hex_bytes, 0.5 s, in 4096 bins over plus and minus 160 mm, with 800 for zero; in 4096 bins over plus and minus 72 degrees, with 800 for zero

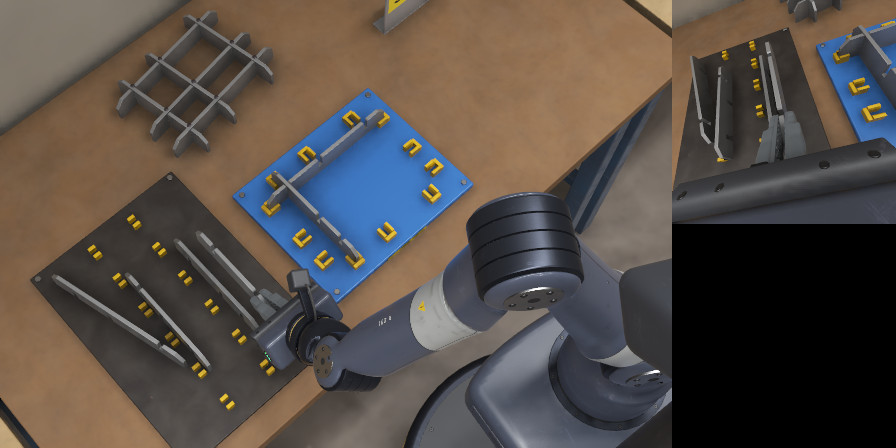R -111 1278 470, -53 62 58, 74 0 67, 6. Base. Camera 2209, -1 91 42, 100 1 0

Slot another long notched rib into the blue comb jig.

935A4D800652808955FFF800800800
